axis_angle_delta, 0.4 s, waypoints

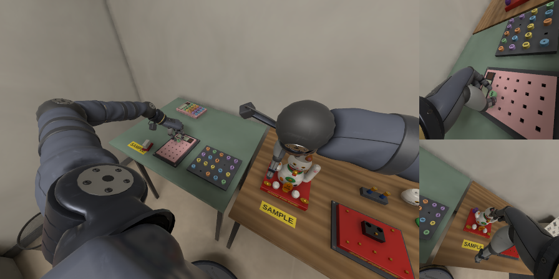R 433 85 270, 0 0 -100, 100 0 0, 96, tips 15 -12 123, 21 106 124, 4 106 125, -13 107 122, -28 104 102. L 434 580 40, 2 -2 -100, -83 55 -3, 10, tips 15 -29 124, 15 -63 126, 7 -45 63, -11 -43 55, -22 -42 51. Base. Camera 111 56 601, 53 49 -69, 67 -74 0

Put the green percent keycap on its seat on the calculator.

right position: 0.0 0.0 0.0
left position: 1.8 -4.8 1.3; gripper: 1.2; thumb: 0.0 0.2 0.0; index: 0.0 -0.3 0.0; middle: 0.0 0.1 0.6; ring: 0.0 0.2 0.6; little: 0.1 0.2 0.5
base: 0.0 0.0 0.0
